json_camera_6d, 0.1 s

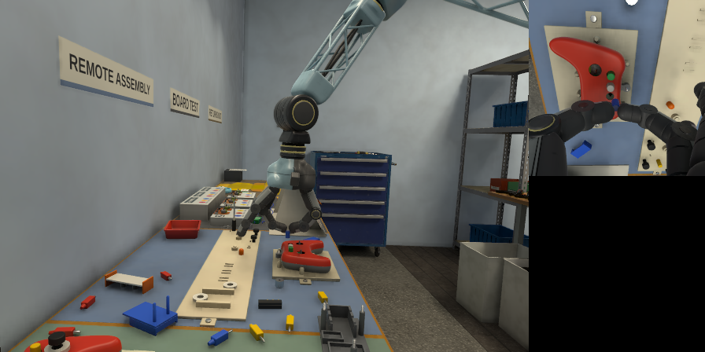R 54 131 827, -6 99 12, -100 -7 4, 3, tips 0 -15 158, 30 106 170, 0 11 160, -30 104 172. Camera 1103, 3 -99 -11
{"arm": {"position": [0.054, 0.131, 0.827], "rotation": [-0.045, 0.118, -0.992, -0.997, -0.066, 0.038], "gripper": 0.003, "thumb": [0.000, -0.015, 0.158], "index": [0.030, 0.106, 0.170], "middle": [0.000, 0.011, 0.160], "ring": [-0.030, 0.104, 0.172]}}

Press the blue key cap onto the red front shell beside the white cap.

{"arm": {"position": [0.063, 0.132, 0.828], "rotation": [-0.046, 0.115, -0.992, -0.997, -0.060, 0.040], "gripper": 0.000, "thumb": [0.000, -0.006, 0.153], "index": [0.030, 0.098, 0.174], "middle": [0.000, -0.002, 0.153], "ring": [-0.030, 0.098, 0.175]}}
